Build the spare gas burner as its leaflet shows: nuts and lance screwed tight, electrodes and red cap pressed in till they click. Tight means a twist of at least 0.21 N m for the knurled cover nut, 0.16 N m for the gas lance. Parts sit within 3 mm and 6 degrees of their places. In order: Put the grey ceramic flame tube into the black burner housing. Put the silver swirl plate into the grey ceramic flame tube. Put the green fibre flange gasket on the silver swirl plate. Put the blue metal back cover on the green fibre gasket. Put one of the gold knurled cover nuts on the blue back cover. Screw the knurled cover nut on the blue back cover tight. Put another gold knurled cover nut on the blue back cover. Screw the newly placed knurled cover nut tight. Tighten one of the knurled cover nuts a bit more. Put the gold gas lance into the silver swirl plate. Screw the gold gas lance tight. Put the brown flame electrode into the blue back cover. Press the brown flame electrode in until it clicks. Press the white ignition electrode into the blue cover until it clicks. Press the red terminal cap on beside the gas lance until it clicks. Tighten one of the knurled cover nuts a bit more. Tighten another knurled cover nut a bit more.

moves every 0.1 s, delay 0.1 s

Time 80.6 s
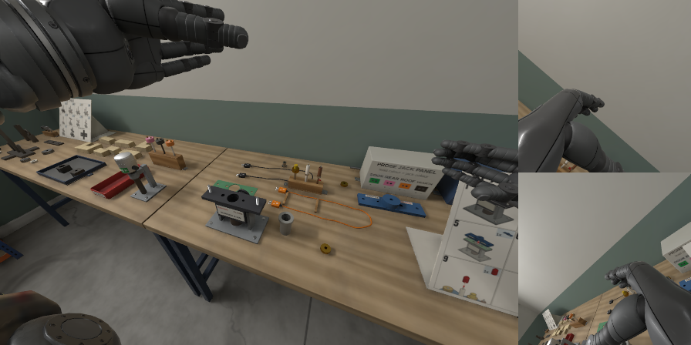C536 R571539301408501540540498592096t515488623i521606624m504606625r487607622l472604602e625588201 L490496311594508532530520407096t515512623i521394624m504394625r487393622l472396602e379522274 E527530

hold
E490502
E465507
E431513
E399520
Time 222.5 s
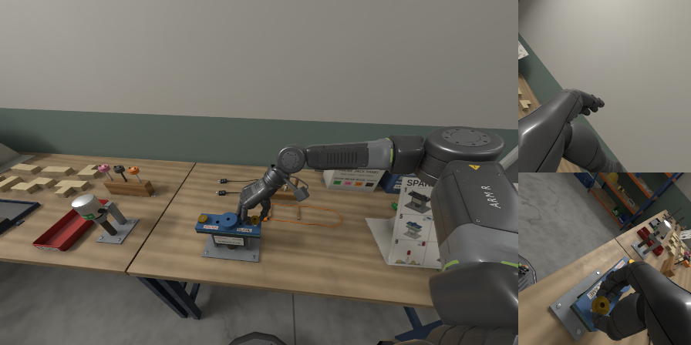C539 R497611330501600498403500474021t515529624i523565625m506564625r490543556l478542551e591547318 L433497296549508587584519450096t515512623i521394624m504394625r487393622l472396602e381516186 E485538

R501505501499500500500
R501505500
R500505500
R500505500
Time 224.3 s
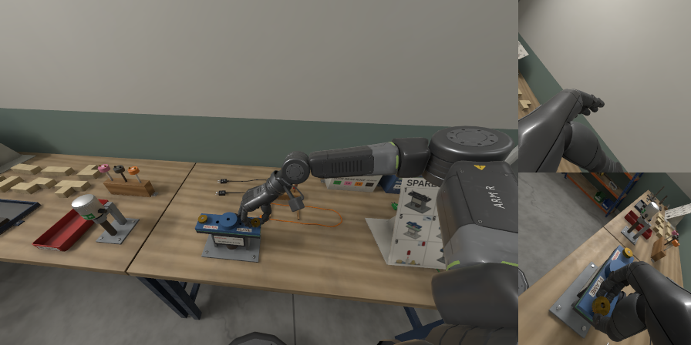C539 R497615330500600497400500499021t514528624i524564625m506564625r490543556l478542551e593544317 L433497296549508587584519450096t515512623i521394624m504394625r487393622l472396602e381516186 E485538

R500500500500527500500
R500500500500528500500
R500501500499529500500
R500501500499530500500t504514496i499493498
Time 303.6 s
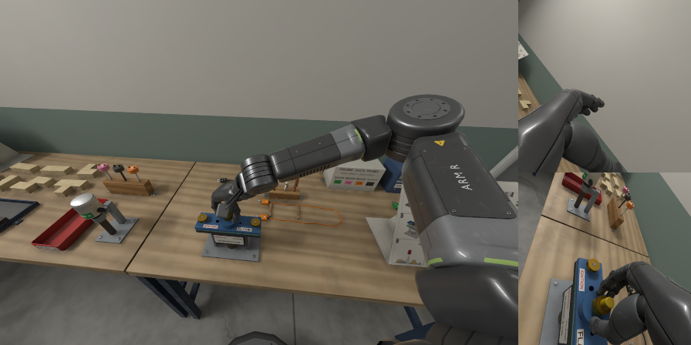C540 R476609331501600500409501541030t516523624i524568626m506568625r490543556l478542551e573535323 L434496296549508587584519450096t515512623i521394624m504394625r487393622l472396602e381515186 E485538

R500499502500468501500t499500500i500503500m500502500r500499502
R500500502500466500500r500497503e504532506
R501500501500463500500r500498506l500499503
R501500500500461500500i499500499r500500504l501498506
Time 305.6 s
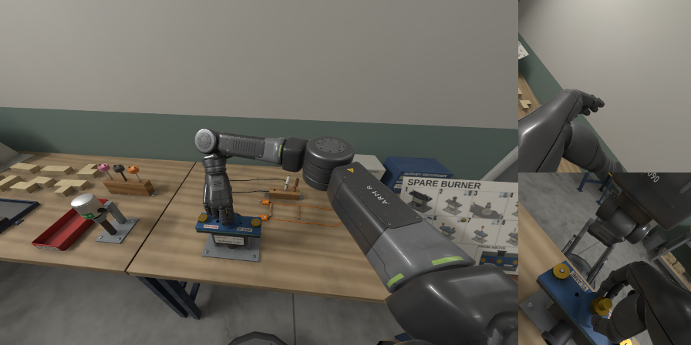C540 R476609331500600500514500401022t515527624i524565625m507564625r490540565l479539558e540556327 L434496296549508587584519450096t515512623i521394624m504394625r487393622l472396602e382515186 E485538

R502499500501546500500t501511497i499496499m499493498r500500497
R502499500500552501500t502512497i499494499m499492497l501501497e550499502
R502500500500554501500t502514496m500491497r500500497
R501500500500554501500t502516496i499493499r500500497l500500498
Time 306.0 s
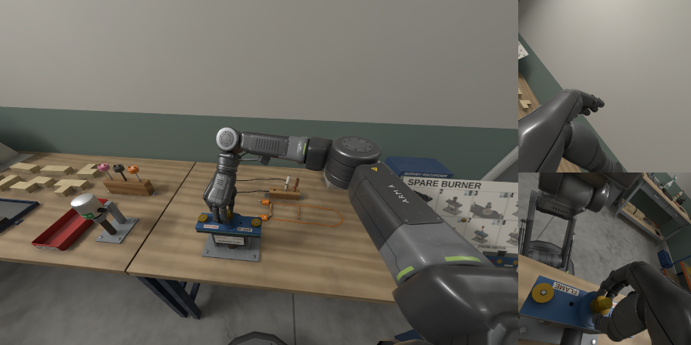C540 R476609331501600500459501409021t515528624i523565625m506564625r490540562l480539556e554556328 L434496296549508587584519450096t515512623i521394624m504394625r487393622l472396602e382515185 E485538

R501500500500553501500i499493498l500500498e545486493
R501500499500549501500r500500497l500500498
R501500499500544501500e524468492 Le500500499
R501500499500539501500
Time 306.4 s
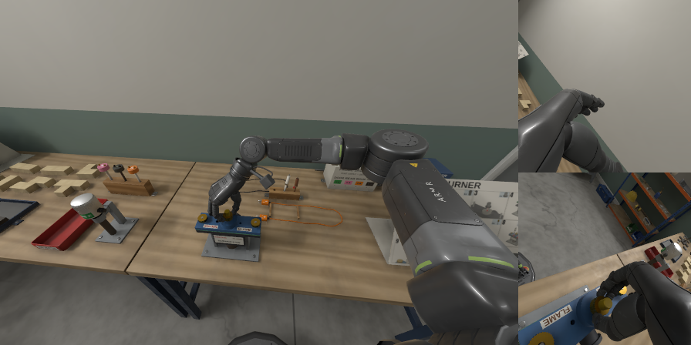C540 R476609332500600500408500462021t514529624i523565625m507564625r491540559l479540553e571551326 L433496296549508587584519450096t515512623i521394624m504394625r487393622l472396602e381515185 E485538

R501500500500536500500t503516495r499501499l500501499
R501500499500532500500
R501500499500531500500e496479496
R501500499500533500500m499491496r500501499l500501499e498502501
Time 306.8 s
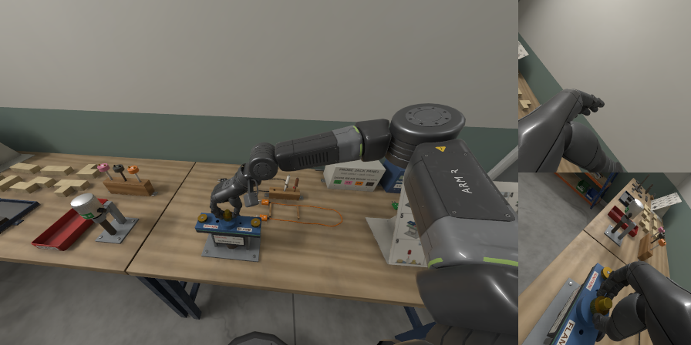C540 R476609332500600500402500518021t514529624i523565625m507564625r490541557l479541552e574535323 L434496296549508587584519450096t515512623i521394624m504394625r487393622l472396602e382515185 E485538

R501500499500536499500e498522506
R501500499500539500500t503512497i499495499m499492497e491528508
R500500500500537500500t501505499i500498499m500497499
R500499500501532500500t500499500i500501500m501500500r500499501l500499501
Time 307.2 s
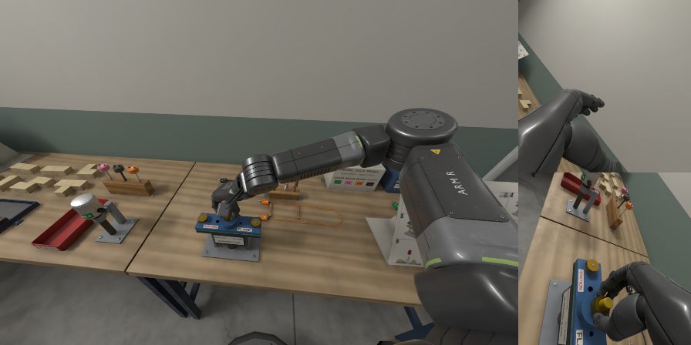C540 R476609331500600500419500559021t514529624i523565625m506564625r490542556l478542551e573542324 L434496296549508587584519450096t515512623i521394624m504394625r487393622l472396602e382515185 E485538

R500499500501520500500t500499500m501501500
Rt500498500i500502500m501502500
R501500500t500498500i500502500m500502500
Rt500497500i500503500m500503500
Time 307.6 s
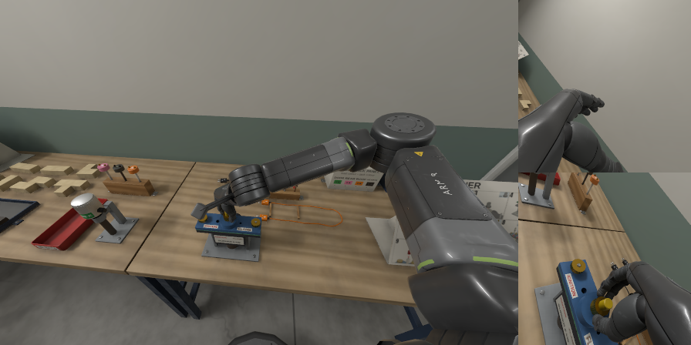C540 R476609331500600500441499581026t513526624i523567625m507567625r490540557l478541552e568544326 L434496296549508587584519450096t515512623i521394624m504394625r487393622l472396602e382515185 E485538

R501500500500499500500i500501500
R501500501500490500500m500502500r500500501
R501500501500479499500t501499500i500501500m500502500r500500502l501499504
R502499501500469499500r500501505l501499503
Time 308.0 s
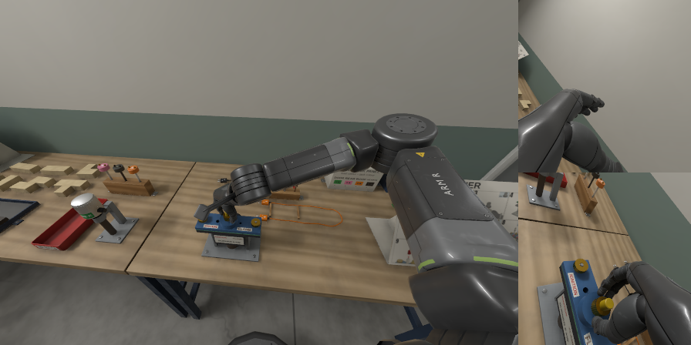C540 R476609331500600500430500571030t513524624i523569625m507569625r490540558l478540553e570544326 L434496296549508587584519450096t515512623i521394624m504394625r487393622l472396602e382515185 E485538

R502499500499462500500r500500504e518493494
R502499501499461501500l501498503
R500499502500463501500r500500502
R500499501500465501500r500500502
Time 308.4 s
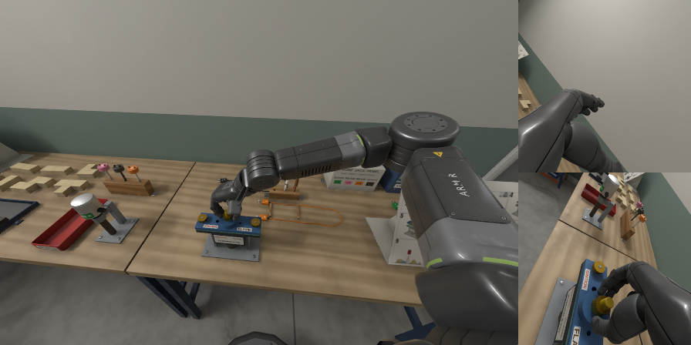C540 R476609331500600500405500531031t514524624i523570625m507570625r490540562l479539556e575542324 L434496296549508587584519450096t515512623i521394624m504394625r487393622l472396602e381515185 E485538

R500499501500465500500r500500502l500500501e502526503
R500500501500462500500r500500502l500501501e497543505
R501500500500459500500r500500502e486542506
R501500500500455500500l500501501
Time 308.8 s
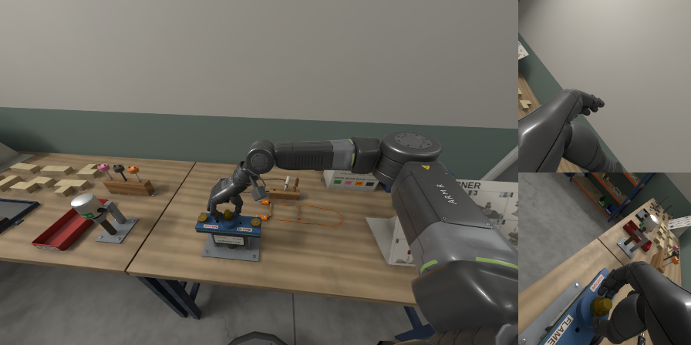C540 R476609331500600500404500472031t514524624i523570625m507570625r490540565l479538558e574557326 L434496296549508587584519450096t515512623i521394624m504394625r487393622l472396602e382515185 E485538

R500499500500452500500
R500500500500450500500l500500501
R500500500500450500500t501501501m500497500l500500501e454504505
R500499500500456500500t501504501i500497501m500495500
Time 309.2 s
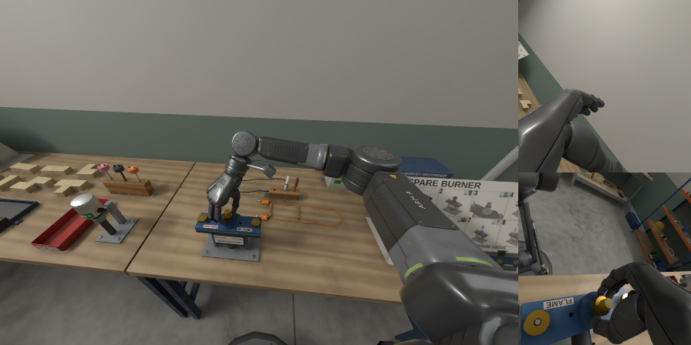C540 R476609331500600500438500422031t514524624i523570625m507570625r490540566l479539559e563562328 L434496296549508587584519450096t515512623i521394624m504394625r487393622l472396602e382515185 E485538

R501499500500466500500m500495500
R502499500501481500500t500506500i500496500m500496500
R502500500501493500500t500503499i500499499m500499499
Rt500508498i500497499m500497499r500500499l500500499
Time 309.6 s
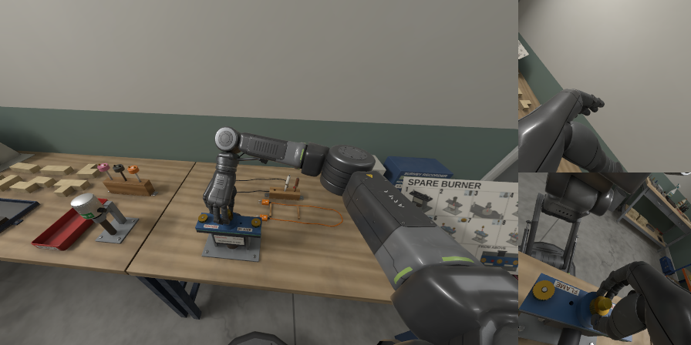C540 R476609331499600500474500403024t515527625i523566625m507565626r490540566l479539560e550562328 L434496296549508587584519450096t515512623i521394624m504394625r487393622l472396602e382515185 E485538

Rt501514495i499494498m499494497r500500497l501500497
R501499500500502500500t502519494i499492498m499491497
R501499499500511500500r500500497
R501499499500523500500t501515496m500492497r500500497l501500497e523498500
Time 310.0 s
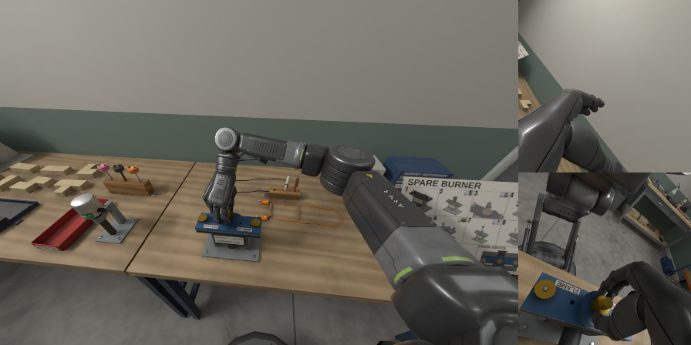C540 R476609331500600500468500405021t515529624i523565625m506564625r491540563l479539557e551562328 L434496296549508587584519450096t515512623i521394624m504394625r487393622l472396602e382515185 E485538

R501499499500538500500t501513497i499495499m500494498
R501499499500548500500t501512497m500495498r499500497
R501499500500552501500r499500497l500500498e546492494
R501500500500552501500t502514496m500494498
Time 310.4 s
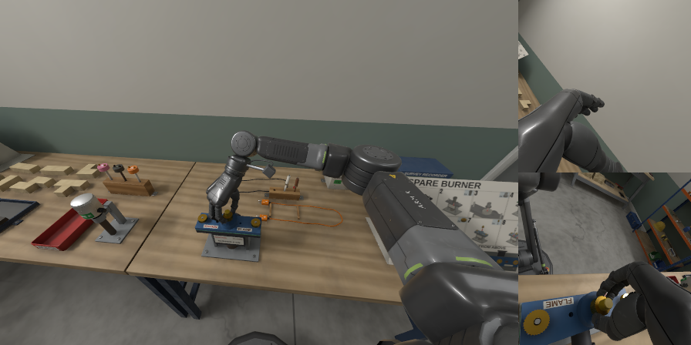C540 R476609331501600500425501434021t515528624i523565625m506564625r490540560l480539554e563562328 L434496296549508587584519450096t515512623i521394624m504394625r487393622l472396602e382515185 E485538

R501499500500548501500t502516495i499494498m500493497r500501497l500501498e531475493
R501499500500543501500t502518495i499493498m500492497
R500499500500540500500l500501499
R500499500500537500500r500501499l500501499e503475497
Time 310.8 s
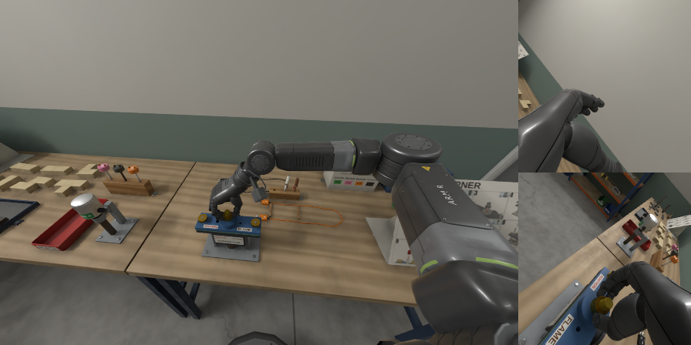C540 R476609332500600501400500502021t514529624i523565625m506564625r490541557l479540552e577551325 L434496296549508587584519450096t515512623i521394624m504394625r487393622l472396602e381515185 E485538

R500500500500536500500t502514496i499494498m500493497
R501500500499536500500t502513497i499495499m500494498r500501499l500501499
R501500500499539500500t502512497r499501499e489494503
R500500500500543500500t503514496i499494498m500492497
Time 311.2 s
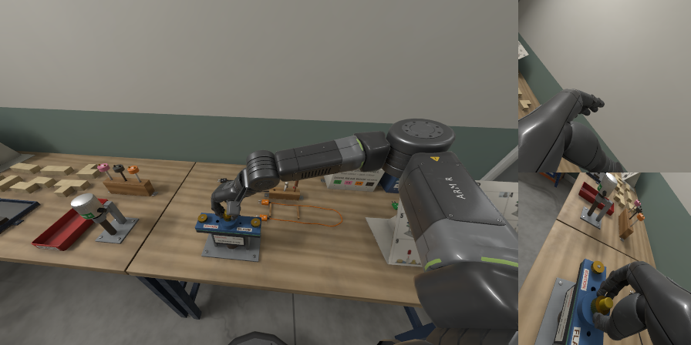C539 R476609331500600500414500552021t514529624i523566625m506565625r490542556l478541551e575545325 L434496296549508587584519450096t515512623i521394624m504394625r487393622l472396602e381515185 E485538

R500500500501548500500t503515496i499492498m500491497r500501499l500501500e468497507
R500500500500552500500t503516495
R500499501500555500500r500501500e450499506
R500500501500555499500
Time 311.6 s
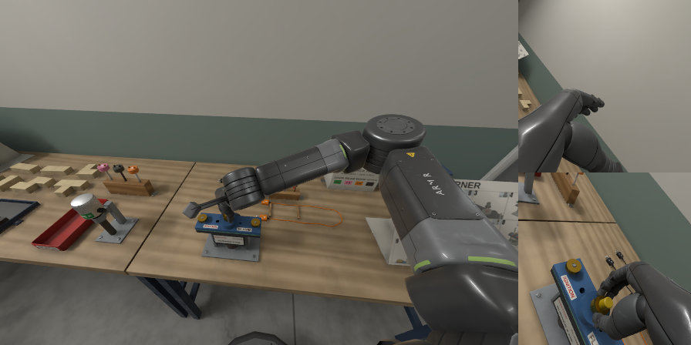C540 R476609331499600500469500595021t515529624i523565625m506564625r490543556l478542551e560544327 L434496296549508587584519450096t515512623i521394624m504394625r487393622l472396602e382515185 E485538

R500500500500551499500t502509498i499496499m500495498
R501499500500542499500t500501500i500501500m500501500e460504499
R501499500500524499500t500499500i500501500m500501500
R501500500500498499500t500499500i500502500m500502500
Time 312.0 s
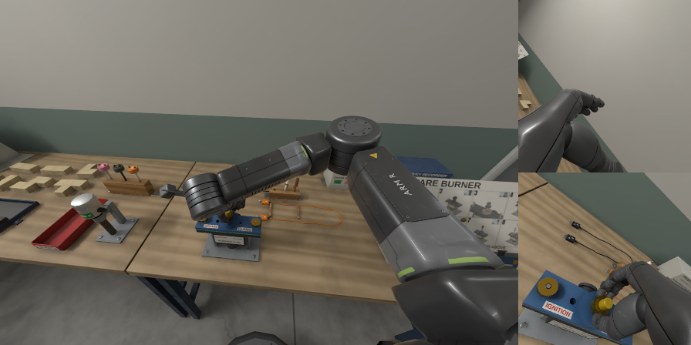C540 R476609331500600501526500597024t514528625i524566625m506566625r490543556l478542551e545546327 L434496296549508587585519450096t515512623i521394624m504394625r487393622l472396602e382515185 E485538

R501500500499474500500t501499500i500502500m500502500
R502500501499457500500t501498500i500503500m500503500e538494500
R502499501500448500500t500497500m500503500
R502499500500445500500t500497500i500501500
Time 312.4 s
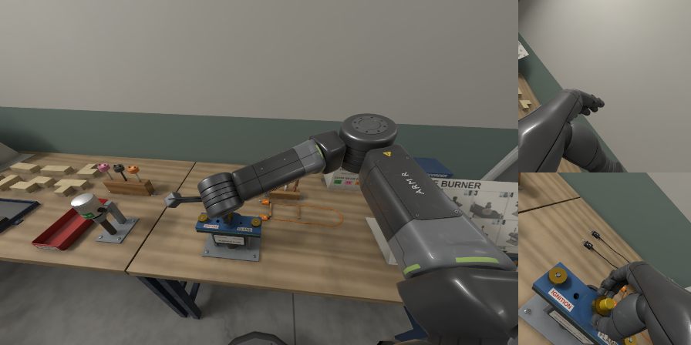C540 R476609331500600500473500596029t515526624i524569625m506569625r490543556l478542551e558544327 L434496296549508587584519450096t515512623i521394624m504394625r487393622l472396602e382515185 E485538

R501499500500447500500r500499502l500499501e547502494
R501500500500451500500i500501500r500497504l501498505
R501500501500455500500r500498506l500498503e526491492
R501501501499459500500r500499504l501498505 Le500503501
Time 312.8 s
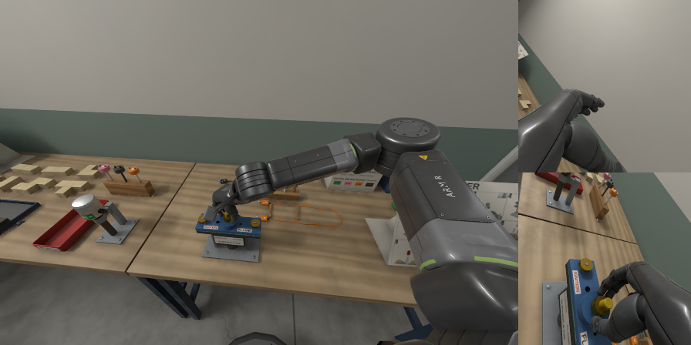C539 R476610331501600501421500561031t515524624i524570625m506570625r490541559l478540554e571545326 L433497296549508587584519450096t515512623i521394624m504394625r487393622l472396602e381515186 E485538

R500498501499464501500r500500502l501499504
R500496502500466501500r500500502l501499504
R501502501500466500500r500500502l500500502e503520503
R500500501500465501500r500500502l500500502e501535504
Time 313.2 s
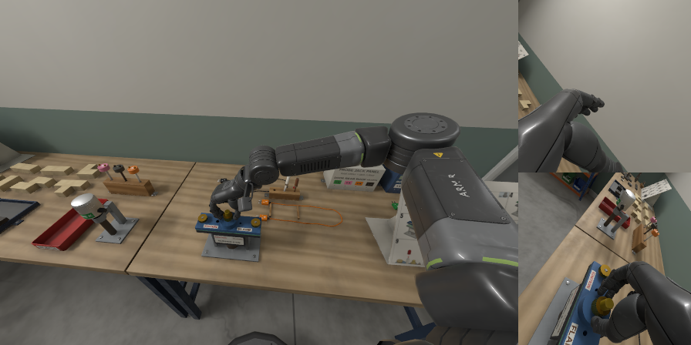C539 R476609331501600501401501513032t515524624i524570625m506570625r490540563l479539558e576543324 L434496296549508587584519450096t515512623i521394624m504394625r487393622l472396602e381515186 E485538

R501500501499464500500r500500502e494545505
R501500501500460500500r500500502
R501500500500453500500r500500502
R500499500500448500500
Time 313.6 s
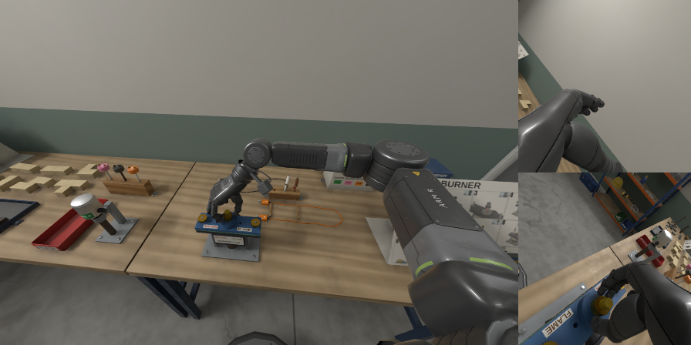C540 R476609331500600500408500460032t515524624i524570625m506570625r490540565l479539560e573558326 L434496296549508587584519450096t515512623i521394624m504394625r487393622l472396602e381515186 E485538

R499499500500446500500
R499499500500451500500t500506500i500496500m500495500
R500500500500460500500
R501499500501473500500i500496500m500495500e472496501
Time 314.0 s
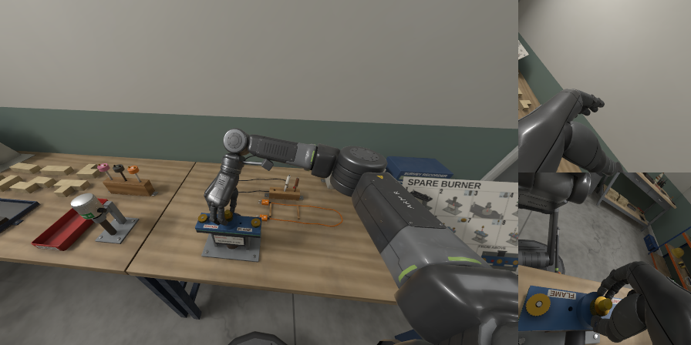C540 R476609331500600499458499409028t515525625i524568625m506568625r490540566l479539560e556563328 L434496296549508587585519450096t515512623i521394624m504394625r487393622l472396602e382515185 E485538

R502499500501488500500t500501499m500499499
Rt500506498m500498499r500500499l500500499
Rt501513497i499496499m500496498r500500497l501500497
Rt502519495i499493498m500492498
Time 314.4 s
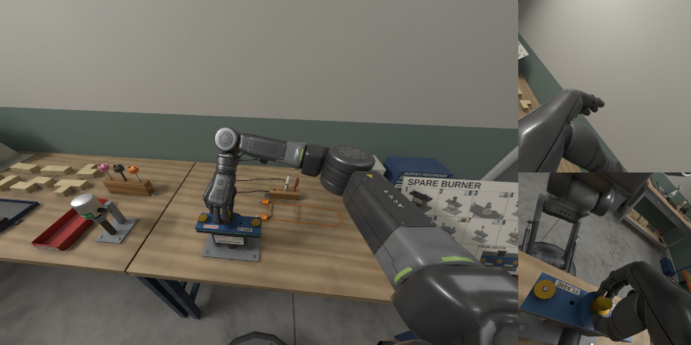C540 R476609331499600500474499403024t514527624i524566625m506565625r490540566l478539559e550562328 L434496296549508587584519450096t515512623i521394624m504394625r487393622l472396602e382515186 E485538

R501500500500506500500i499493498m500492497r500500497
R500500499500518500500t502518495i499492498m499491497r500500497l501500497
R501500499500532500500
R501500499501545500500r500500497e541497498
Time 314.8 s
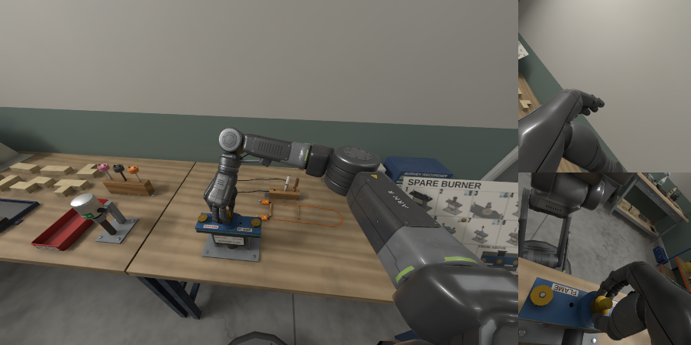C540 R476609331500600500458500409021t515529624i523565625m506564625r490540562l479539556e553563328 L434496296549508587584519450096t515512623i521394624m504394625r487393622l472396602e382515185 E485538

R501500500500552500500t502519494m500493497r500500497l500500498
R501500500500553501500
R501500500500550501500e535480493
R501499500500544501500t502517495r500501498l500501498
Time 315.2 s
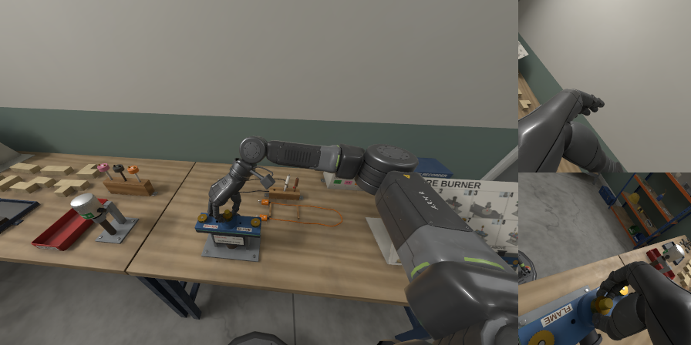C540 R476609332500600501405501468020t514529624i523565625m506564625r490540559l479539553e573558326 L434496296549508587584519450096t515512623i521394624m504394625r487393622l472396602e381516186 E485538

R500499500500540501500e515474495
R500500500499538500500
R500500500499537500500e500475498
R500500500500536500500t503517495m500492497r499501499l500501499
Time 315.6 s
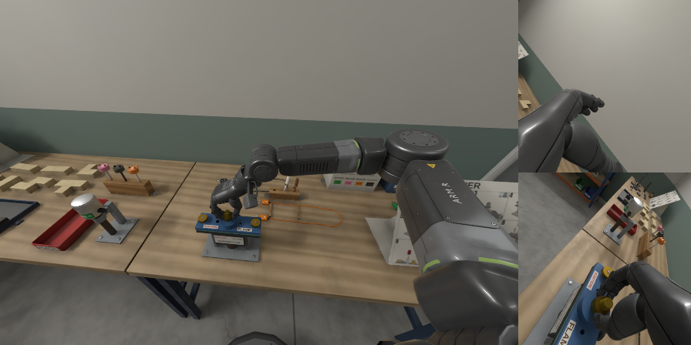C539 R476609331500600500403500522021t514529624i523565625m506564625r490541557l479540552e577548324 L434496296549508587584519450096t515512623i521394624m504394625r487393622l472396602e381516186 E485538

R500500500500537500500
R500500500500542500500
R500500500500546500500r500502499l500501500
R500500500500549500500e464498508
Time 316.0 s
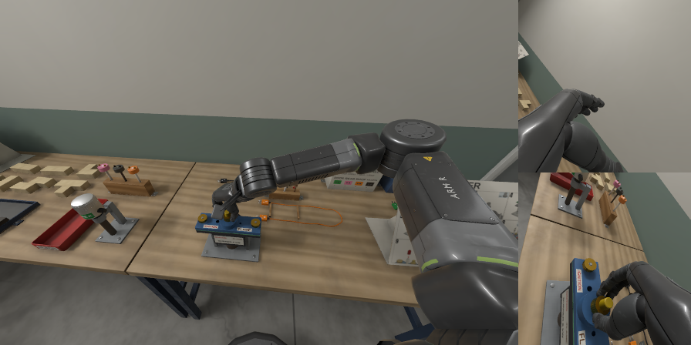C540 R476609331500600500431500572021t514529624i523565625m506564625r490542556l478541551e570547326 L434496296549508587584519450096t515512623i521394624m504394625r487393622l472396602e381516186 E485538

R500500500500554500500
R500500500500556500500e446498505
R500499501500555500500t502513497i499494499m500494498
R501499501500545499500t501504499i500498499m500498499
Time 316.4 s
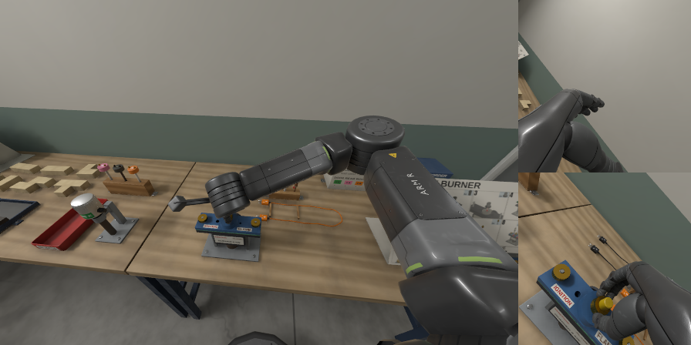C540 R476609331499600500500500600021t514529624i523565625m506564625r490543556l478542551e551546328 L434496296549508587584519450096t515512623i521394624m504394625r487393622l472396602e382515186 E485538

R501500500500532499500t500499500i500501500m500501500
R501500500499508499500i500502500m500501500
R501500500499484499500t501499500i500502500m500502500
R502499501500463500500t501498500i500503500m500502500e531493500
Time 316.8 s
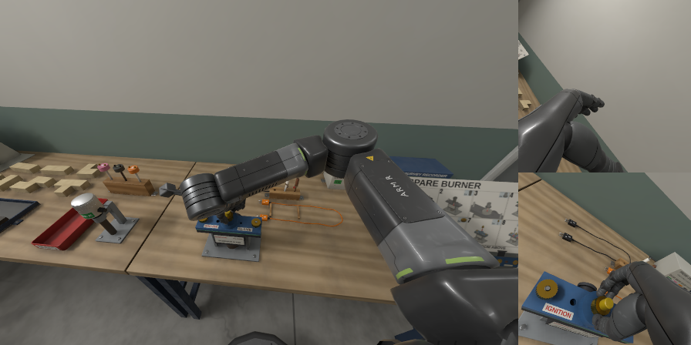C540 R476609331500600500520500598024t514527624i524567625m506566625r490543556l478542551e545548328 L434496296549508587584519450096t515512623i521394624m504394625r487393622l472396602e382515186 E485538

R502499501500451500500t500497500i500503500m500503500
R502499500500446500500t500497500i500502500e551496497
R501500500500446500500m500501500
R501499500500448500500m500501500r500499502l500500503
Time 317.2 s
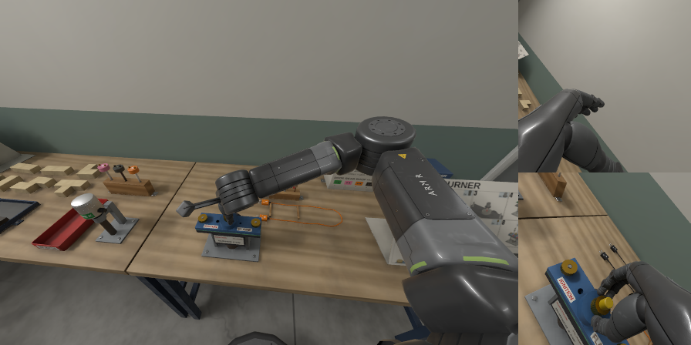C540 R476609331501600500454500589030t515524624i524569625m506569625r490543556l478542551e561546327 L434496296549508587584519450096t515512623i521394624m504394625r487393622l472396602e381515186 E485538

R501499500499452500500r500498506l501498505e532495492
R501500501499457500500i500501500r500498504l501497505
R500499502499461501500r500498506l501498505e513494495 Le500500500
R500500502499464501500r500499505l500499504
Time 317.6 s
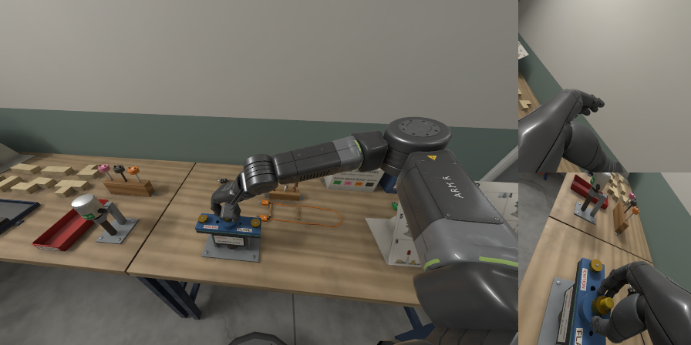C539 R476610331501600500406501535031t515524624i524570625m506570625r490541561l479539556e575545324 L433497296549508587584519450096t515512623i521394624m504394625r487393622l472396602e381516186 E485538

R500498502500464501500l500500502
R500498501500463501500l500500502e501529503
R500499501500463501500r500500501e494544505
R501501501500460500500r500500501e486542505
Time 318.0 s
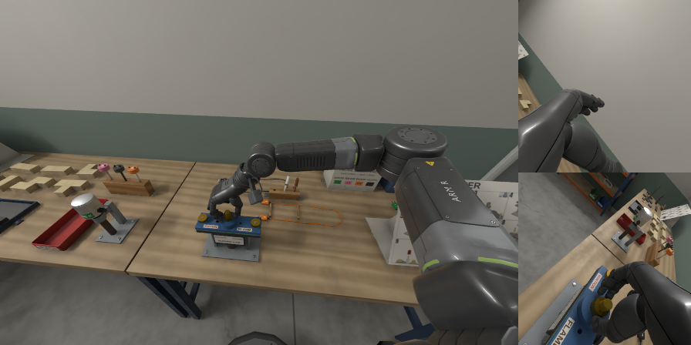C540 R476609331500600500401500490032t515524624i524570625m506570625r490540565l478539559e576549325 L434496296549508587584519450096t515512623i521394624m504394625r487393622l472396602e381515186 E485538

R501500500500454500500
R500499500500449500500
R500500500500446500500
R500500500500449500500t500505500i500496500m500496500e454501504
